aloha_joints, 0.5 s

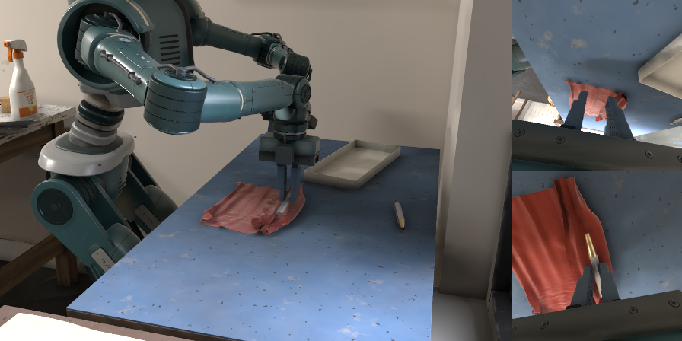R joints 75 51 -87 114 -103 85 -17, 404 -201 40, 0 0 -100, 98 -18 0, 12. L joints 68 39 -82 115 90 -60 -30, 358 5 75, -12 -57 -81, 98 -19 -1, 30. Torso joints 317. Base. Camera 502 -1341 475, -13 94 -32, 99 15 1
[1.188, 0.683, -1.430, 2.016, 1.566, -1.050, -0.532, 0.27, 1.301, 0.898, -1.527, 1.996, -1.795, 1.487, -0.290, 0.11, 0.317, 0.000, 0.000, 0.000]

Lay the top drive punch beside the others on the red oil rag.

[1.188, 0.683, -1.430, 2.016, 1.566, -1.050, -0.532, 0.27, 1.323, 0.901, -1.510, 2.005, -1.769, 1.512, -0.290, 0.00, 0.317, 0.000, 0.000, 0.000]
